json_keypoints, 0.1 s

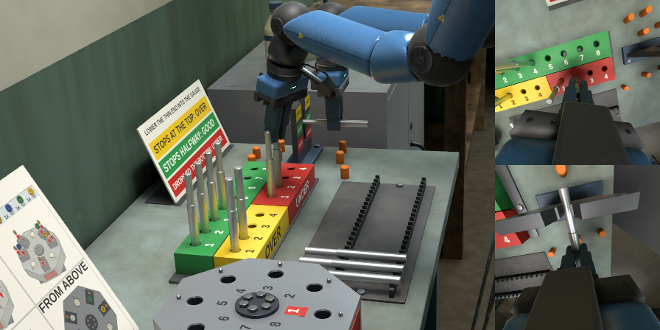R 428 -348 87, 0 0 -100, -10 -100 0, 14. L 513 -112 152, 23 -14 -96, -53 -85 0, 10. Base. Camera 219 1328 681, 22 -90 -37, -98 -21 -8
{"right": {"points": [428.1, -348.0, 207.1, 429.3, -331.2, 87.1, 425.9, -365.1, 87.1]}, "left": {"points": [485.8, -95.5, 267.3, 505.2, -125.1, 151.7, 521.1, -99.5, 151.7]}, "base": [0.0, 0.0, 0.000]}

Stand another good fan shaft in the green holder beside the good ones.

{"right": {"points": [427.0, -347.9, 202.7, 427.8, -338.1, 82.7, 425.8, -358.1, 82.8]}, "left": {"points": [486.2, -95.3, 263.0, 506.2, -123.9, 147.4, 520.5, -100.9, 147.4]}}
